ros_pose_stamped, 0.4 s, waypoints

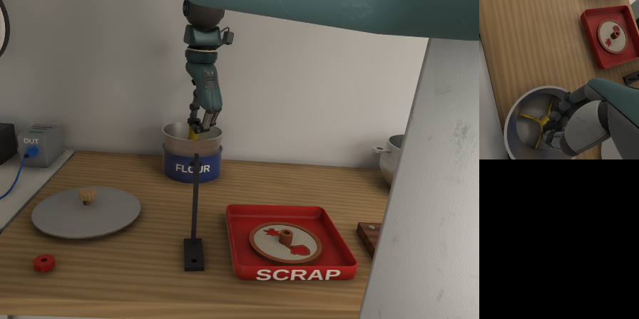R 625 39 130, 59 16 -79, -77 -21 -61, 15, tips 16 33 124, 24 64 125, 6 64 125. Camera -205 274 384, 86 -36 -37, -36 -93 9
pose: {position: {x: 0.6247, y: 0.0391, z: 0.1304}, orientation: {x: -0.751, y: 0.577, z: -0.196, w: 0.255}}
gripper: {position: 0.0155}
thumb: {thumb_x: 0.0164, thumb_y: 0.0333, thumb_z: 0.1236}
index: {index_x: 0.0236, index_y: 0.0636, index_z: 0.1250}
middle: {middle_x: 0.0061, middle_y: 0.0640, middle_z: 0.1252}

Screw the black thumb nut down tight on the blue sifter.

pose: {position: {x: 0.6279, y: 0.0410, z: 0.1292}, orientation: {x: -0.749, y: 0.580, z: -0.194, w: 0.253}}
gripper: {position: 0.0360}
thumb: {thumb_x: 0.0157, thumb_y: 0.0200, thumb_z: 0.1243}
index: {index_x: 0.0237, index_y: 0.0741, index_z: 0.1252}
middle: {middle_x: 0.0057, middle_y: 0.0742, middle_z: 0.1253}
